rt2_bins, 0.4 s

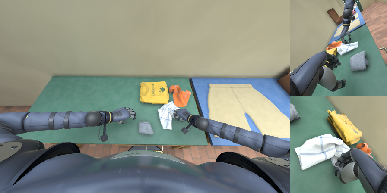R 383 -228 812, 7 5 -100, 85 53 8, 6, tips 16 42 119, 21 61 123, 4 65 124, -12 66 121, -28 68 110. L 313 114 926, 12 -23 -97, -44 86 -26, 45, tips 15 -17 124, 21 -77 125, 4 -77 126, -13 -77 122, -28 -79 109. Base. Head 3 58. Camera 120 4 1528, 53 3 -85, 5 -100 0

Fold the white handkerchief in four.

0 128 128 128 128 128 128 173 127 111 133 128 137 131 128 133 130 128 132 128 128 132 128 128 128 128 128 128 128 135 128 128 128 128 128 128 128 128 128 128 128 128 128 128 128 128 128 128 128 128
